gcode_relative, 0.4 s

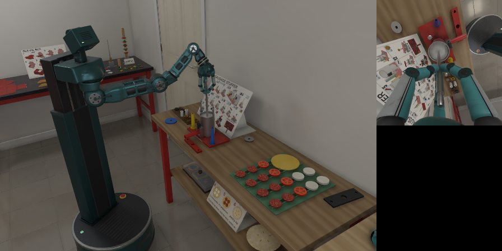R 520 415 293, 2 -3 -100, -99 -13 -1, 5, tips 0 -10 152, 9 5 153, -11 6 151. Base. Camera 1282 -978 906, -48 74 -46, 85 52 -5

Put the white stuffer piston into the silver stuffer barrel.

G91 G1 X-0.3 Y0.0 Z-49.0 A0.0 B0.0 C0.0 S25.8
M100 (thumb) 0.0 -0.1 -0.9
